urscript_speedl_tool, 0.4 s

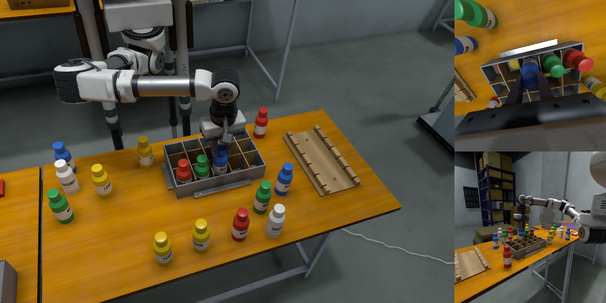R 25 687 634, 0 100 0, -94 0 -34, 28. Base. Camera 824, 5 73 68, 100 -6 0

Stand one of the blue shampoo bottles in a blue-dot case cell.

speedl(in_tool([-0.001, 0.000, 0.054, 0.00, 0.00, 0.00]), a=5)
rq_move(204)
set_base([0.000, 0.000, 0.000])
